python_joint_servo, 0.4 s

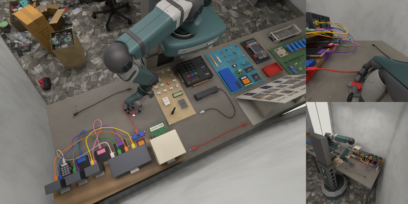R joints 69 87 126 -88 54, 223 -326 803, 61 -24 -75, -33 -94 3, 6, tips 18 29 108, 19 55 110, 7 45 62. Torso joints 800. Base. Camera 520 -355 1690, -33 18 -93, 40 92 3
arm.servo_j([1.207, 1.521, 2.199, -1.529, 0.939])
arm.gripper.move(0.006)
arm.move_thumb(0.018, 0.029, 0.108)
arm.move_index(0.019, 0.055, 0.110)
arm.move_middle(0.007, 0.045, 0.062)
torso.move(0.800)
base.move(0.000, 0.000, 0.000)

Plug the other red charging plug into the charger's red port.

arm.servo_j([1.207, 1.576, 2.164, -1.608, 1.020])
arm.gripper.move(0.000)
arm.move_thumb(0.015, 0.030, 0.105)
arm.move_index(0.022, 0.042, 0.101)
arm.move_middle(0.007, 0.045, 0.063)
